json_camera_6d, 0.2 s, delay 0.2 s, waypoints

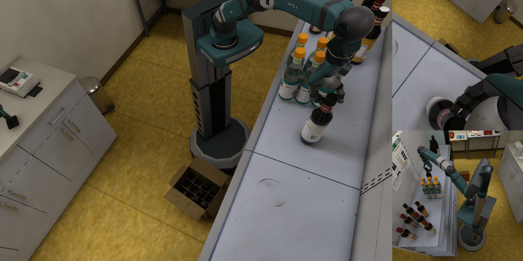R 402 -93 740, 56 70 44, -58 -5 81, 39, tips 15 20 125, 21 73 126, 4 74 126. Base. Camera 2104, -10 -52 -85
{"arm": {"position": [0.402, -0.093, 0.740], "rotation": [-0.593, 0.713, -0.374, -0.578, -0.053, 0.815], "gripper": 0.039, "thumb": [0.015, 0.020, 0.125], "index": [0.021, 0.073, 0.126], "middle": [0.004, 0.074, 0.126]}, "base": [0.000, 0.000, 0.000]}

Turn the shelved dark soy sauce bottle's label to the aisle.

{"arm": {"position": [0.403, -0.093, 0.740], "rotation": [-0.593, 0.714, -0.372, -0.575, -0.052, 0.817], "gripper": 0.022, "thumb": [0.017, 0.033, 0.122], "index": [0.021, 0.063, 0.123], "middle": [0.005, 0.069, 0.124]}, "base": [0.000, 0.000, 0.000]}
